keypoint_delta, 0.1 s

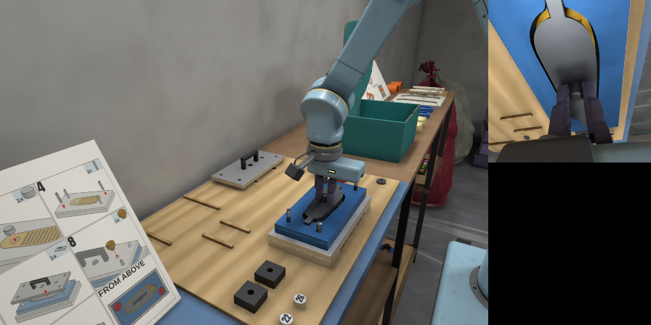R 147 349 609, 0 100 -1, 81 0 -58, 14. Camera 432, -2 40 92, 100 5 0

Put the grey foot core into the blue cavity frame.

R499500500505500496495500503
